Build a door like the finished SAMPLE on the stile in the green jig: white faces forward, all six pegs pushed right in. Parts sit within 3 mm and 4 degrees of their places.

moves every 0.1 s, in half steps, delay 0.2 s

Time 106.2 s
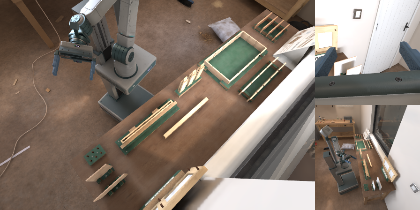C567 R430633330503508400404472495110e477620462

hold
B495500500
B483500500
B466500500
B452500500
B443500500
B442500500
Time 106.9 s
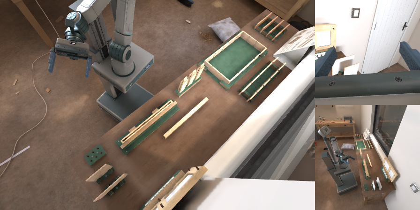C567 R421633337502508400404472495110e468620468

B447500500
B458500500
B473500500
hold
hold
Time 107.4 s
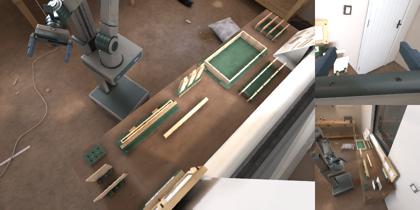C567 R401632351503508400404472495110e449620482

hold
hold
hold
hold
hold
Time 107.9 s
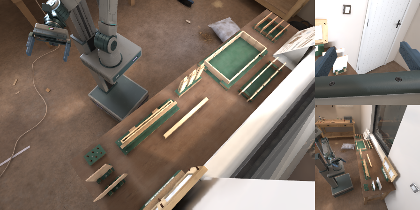C567 R402633351503508400404472495110e448620482

R501502497
R506506492503498501500
R515514482508494504500
R525524473512490505500
R536536463515486508500
R548546453520482508500e485480459
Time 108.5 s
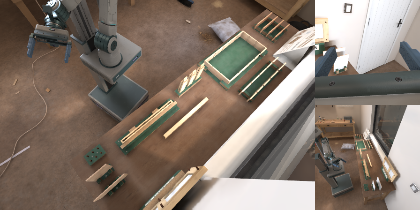C567 R404634349505511401405471492110e447618480

R557556448522478510500e484476450
R568568444526476510500e480474443
R579578445530472514500e473474437
R588588447532468515500e470476428
R598598452534462514500e468478420
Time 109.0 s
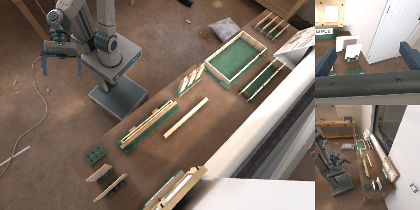C567 R417648337520530407411467470110e442613468

R607606459536460514500e466480412
R614612470537456516500e466484406
R620616480537454516500e468488399
R622618492538452515500
R624616506536450514500
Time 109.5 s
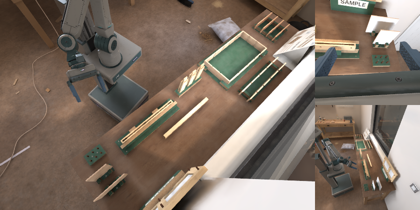C567 R443674327542559432432471433110e434608445

R626612520533448512500
R624606534531446511500e473516385
R621598543528446510500e473524385
R616588549526446508500e473532385
R615578558523446505500e480540387
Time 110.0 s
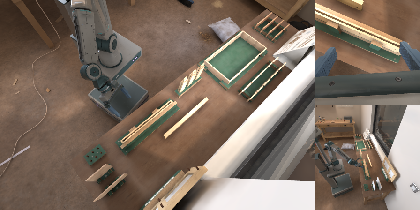C567 R475702332556579475472490404110e427610417

R610566561520448502500e484546392
R602556564517450501500e488550397
R595544562514452498500e491556400
R590534559511456494500e493560408
R584524557508460493500e494562416
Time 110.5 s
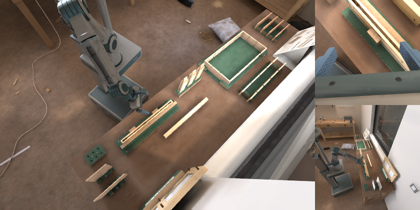C567 R502719347555582516518507402110e423622390

R578516553504462492500e496562422
R572508546503466489500e498562429
R565504540502472487500e500562435
R560498535502476487500e501562443
R553494529500480487500e503558451
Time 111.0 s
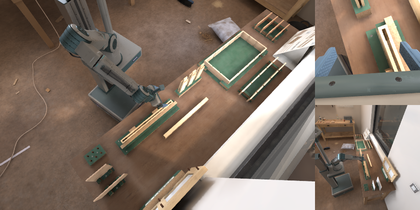C567 R521724360551577538550509414110e423638371

R548492525501484489500e503554457
R542492520499486490500e503548463
R535492516499490490500e503544470
R526492510499492490500e501536479
R521492508499494492500e501528483
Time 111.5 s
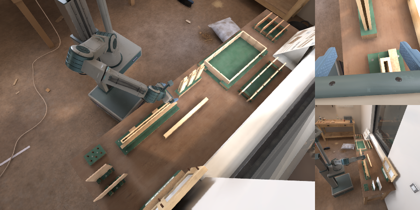C567 R534722366552572546563503423110e424651360

R516494505e502520487
R509498503501498497500e501512491
R503498501e501506497
hold
hold
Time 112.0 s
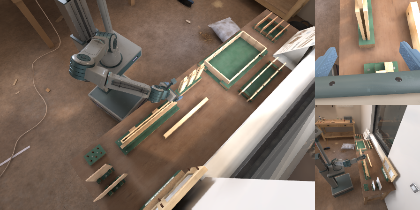C567 R538720368554570548566500425110e424655358

hold
hold
R516520516500500500478
R531540532500500500460
R544558545500498500471
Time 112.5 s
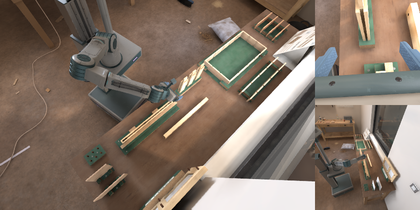C567 R539721368554569548566500425090e425656358

R546562546500498500470
R544560545
R541554542
R532544534
R528534527
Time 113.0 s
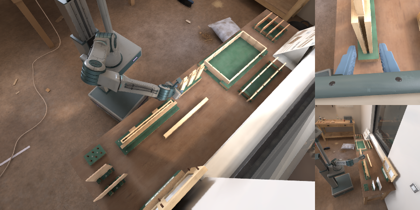C567 R550736379553569549567501426040e438662355

R516520516
hold
R500500500
R499500498499500498460
hold
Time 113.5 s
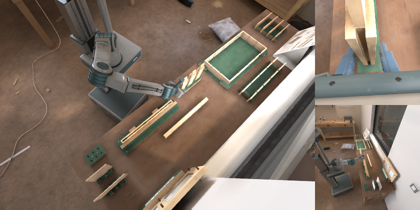C567 R553740383553569549567500426040e442663354

hold
hold
hold
hold
R500476500
R500450500
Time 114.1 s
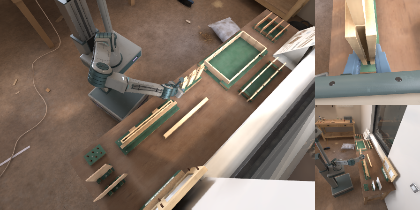C567 R553740383554569548567500426021e442664354

R500422500
R500414500
R500438500
hold
hold
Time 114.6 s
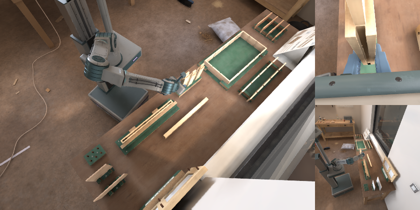C567 R553725383554569548567500426021e439655358

hold
hold
R492492488500514500500
R481482475500526500500
R472474465500536500500
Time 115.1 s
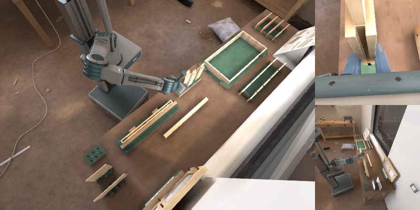C567 R553724382555569547565500424021e438654359

R471474461502540499500
R470476459501542497500
R469476457501540496500
R469480457499540492500
R471486457499540490500
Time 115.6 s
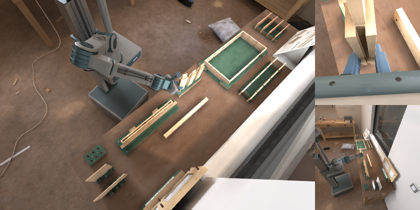C567 R546718373568568526536500407021e427642367

R471490457500540485500
R471490457499538484500
R471492457499538484500
R471494457496538482500
R474498458496538480500
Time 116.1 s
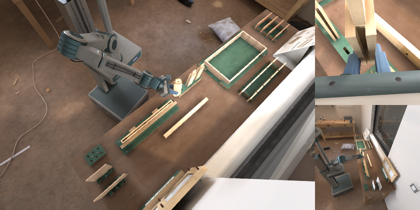C567 R539716362581559500502497400021e417637373

R471498457498538480500
R471498457498536480500
R469498457498536480500
R469500457498538480500
R468500458496538482500
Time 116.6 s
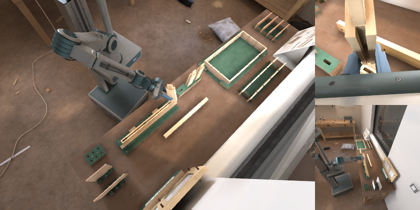C567 R532715351585544472470498405021e411638373

R468500458497538484500
R465500457500540485500
R463500455502540487500
R461498456503540489500e513504494
R459500457503540491500
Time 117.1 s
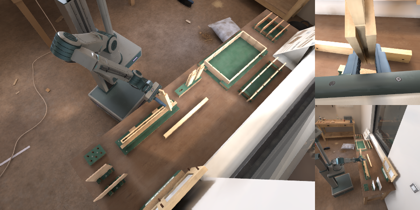C567 R523715340576533444440504420021e412639372

R457500457503542491500
R457500457506542492500
R456500460506542494500
R453500458510542497500e519490507
R454500460510540499500e516492505
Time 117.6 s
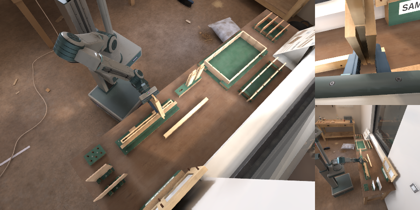C567 R512715329554531422416512446021e416638371

R454500460512540498500
R454502460512540498500
R452502463515540500500
R453500465515540501500e513490508
R451500465516540503500e511494507
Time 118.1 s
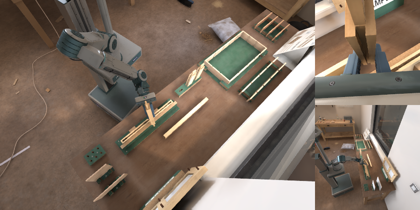C567 R501716319525539412404517480021e420635373

R451502465516538503500e511498503
R452502467518538503500e511498501
R452500469518538503500e510500497
R452502469518538503500e511506494
R452500469518538503500e510510491
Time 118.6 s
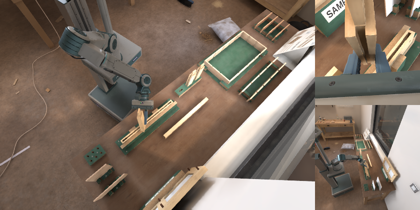C567 R489716310495553415402515515021e422635374

R452500469518538503500
R453500471518538503500
R453502471516538503500
R453500473516538503500
R455502472516538503500
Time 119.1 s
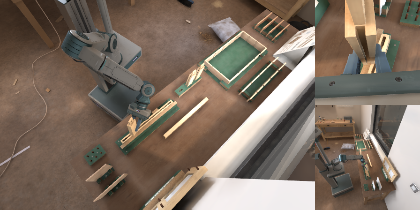C567 R477717302467564431413507548021e424637371

R457506472516538503500e511534469
R462516474511536503500
R470524480504530501500
R486518488
R494508496498506501500
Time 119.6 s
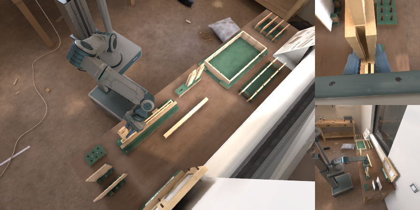C567 R467720296447570452432499573021e427645364

R500500500
hold
hold
hold
R497500499
R495504497
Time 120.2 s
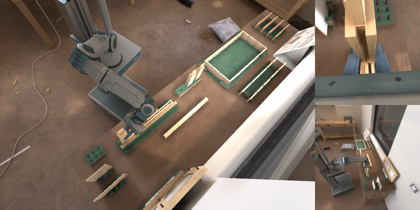C567 R466721295446569453434500575021e428646364

R495508497
R497514499
R500522500
R500528500
R500530500
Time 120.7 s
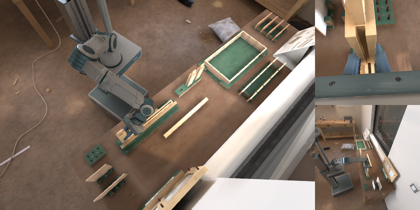C567 R465723295446569452434500575021e428647363

R500528500
R501520502
R500512500
hold
hold
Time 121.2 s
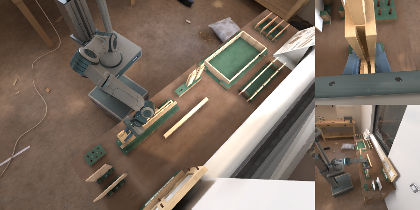C567 R465729295446569452434500575021e429650361

R500504500500500500515
hold
hold
hold
hold
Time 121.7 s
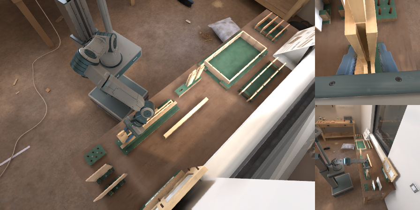C567 R465730295446569452434500575036e429650361

hold
R521482519e506494504
R544468540e516484512
R564464561499492498500e523474520
R569474572501484497504e522470522
R571486582501474497500e516468524
R573498590501466497505e514470523
R572506592501462497500e514474523
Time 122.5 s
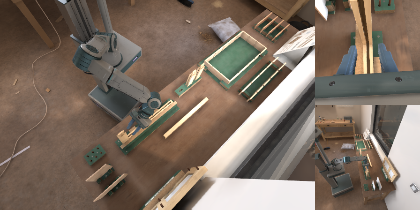C567 R478723307451570449428500570040e433644365

R569506591501462497500e517478520
R569504591501464497500e521482519
R572506592503464497504e522484516
R571506591503464497500e526488515
R571506591501462496500e529490512
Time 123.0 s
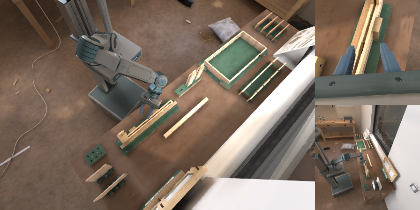C567 R496724331471571436410502543047e438639370

R572506592501462496500e531494511
R570506593501462497504e535496510
R572504592503464497500e539500511
R572506592503464497503e543500509
R572506594501462497500e547504510
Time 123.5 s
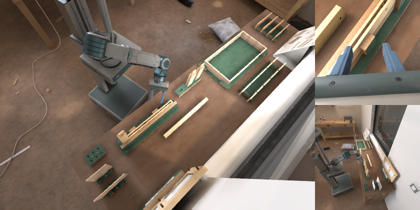C567 R513726354495572431401504512051e446637373

R572508594501462497503e551508509
R574508592501464497500e556512509
R577508589501464497500e561514512
R579510588499464498500e565518513
R580512586499466498500e568524516
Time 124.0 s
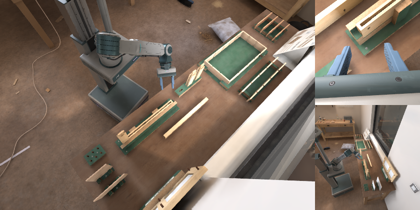C567 R531727377518573434402506481057e460639376

R583514582498468501500e571528517
R586516579498468501500e574530520
R590518572496470501500e577534524
R592522565496472501500e576538526
R597524561494474502500e575544531
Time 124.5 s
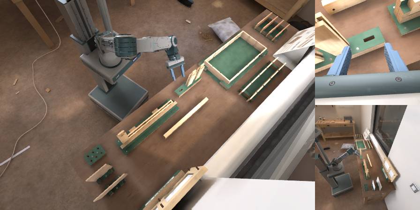C567 R552731398536572441412506453057e478646381

R596524557494474502500e572544534
R583522549494478502500e560538531
R565518538496484501500e546530525
R538510521498490501500
hold
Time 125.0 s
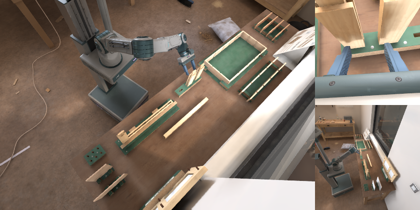C567 R575736413546570446423501436057e495656389

hold
hold
R500500500
R506506492
R518518477
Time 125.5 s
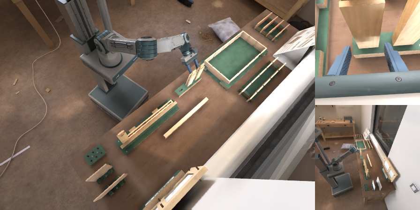C567 R578737414548570447425501434057e496657389

R528530464
R530534463
R522524470
R512512486
hold
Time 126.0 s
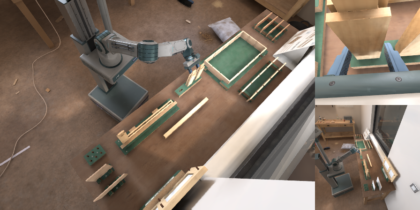C567 R584743407548570447425501434057e497661388

hold
R498500501500500500460
R498498501500500500460
R500500500500500500460
R500498500500500500490e501506496
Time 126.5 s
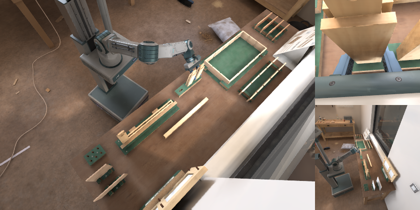C567 R584744407548570447425501434044e497662388

R500500500500500500490
R500500500500500500490
R500500500
hold
hold
hold
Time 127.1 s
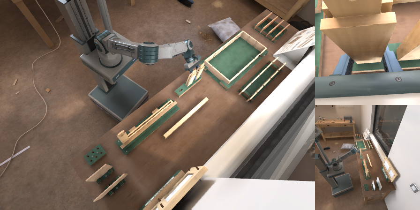C567 R584744407548570447425501434044e497662387

hold
R500476500
R500450500
R498422501
R500414500e472458505
R500438500
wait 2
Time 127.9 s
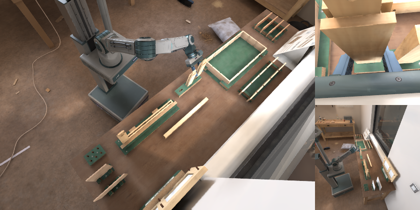C567 R584729407548570447425501434044e492654388

hold
hold
R475490519
R448480529
R423472508e453456490
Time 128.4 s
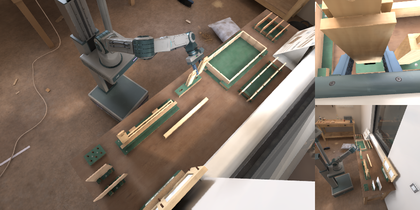C567 R584728407548570447425501434044e492653388

R414476467500502500500e429456468
R410480435e411458459
R413482425e401460460
R417484419e398466463
R422488414e397470466
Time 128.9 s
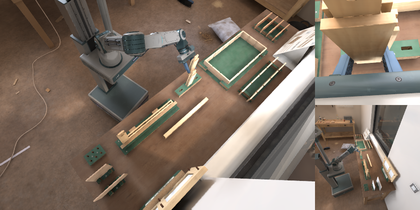C567 R564722402548569447425501434044e474642382

R427490410e396476470
R431492409e397482474
R434494406e398490478
R436494405e402494481
R437496403e405498484
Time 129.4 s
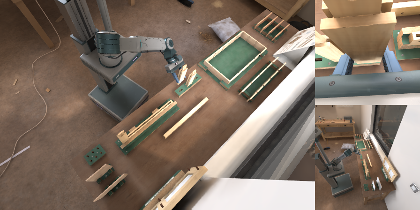C567 R546719381548570447425501434044e448636374

R439496402e408502488
R439498402e409506491
R438498404e413508497
R435498408e416506502
R429498409e418506505
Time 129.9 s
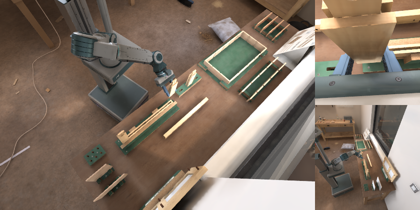C567 R530719356548570447425501434044e424637371

R426498413e419508509
R422498416e420510513
R419500419e424508518
R417500424e431506522
R422504433e442506521
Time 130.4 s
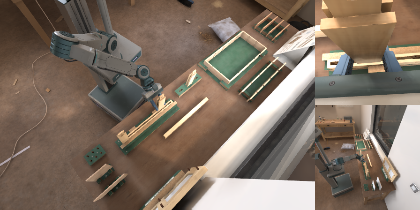C567 R512718334548569446425501434044e404639374

R433506442e452508515
R450516455e465514503
R465526469e475520493
R480522483
hold
